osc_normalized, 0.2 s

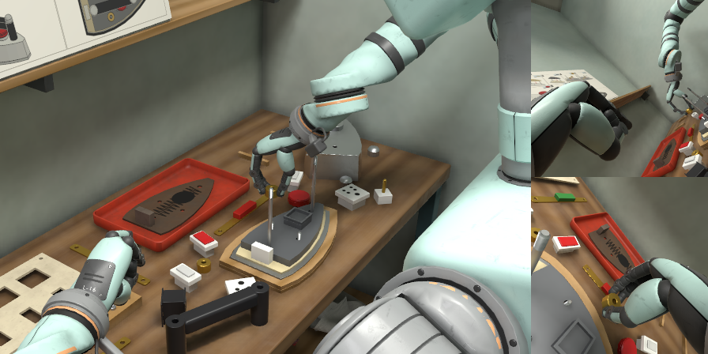R 508 -225 79, 0 -1 -100, 99 14 0, 14, tips 13 25 105, 20 53 105, 6 51 105. L 451 131 166, 33 -78 -53, -20 48 -85, 0, tips 18 -37 67, 15 -39 104, 5 -37 62. Base. Camera -43 596 650, 49 -72 -49, -82 -58 3

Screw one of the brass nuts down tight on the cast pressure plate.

[-0.095, 0.126, -0.013, -0.001, -0.004, 0.515, 0.99, 0.000, 0.000, 0.000, 0.000, 0.000, 0.000, 0.000, 0.000, 0.000, 0.000, 0.000, 0.000, 0.000, 0.000, 0.000, 1.00, 0.000, 0.000, 0.000, 0.000, 0.000, 0.000, 0.000, 0.000, 0.000, 0.000, 0.000, 0.000]
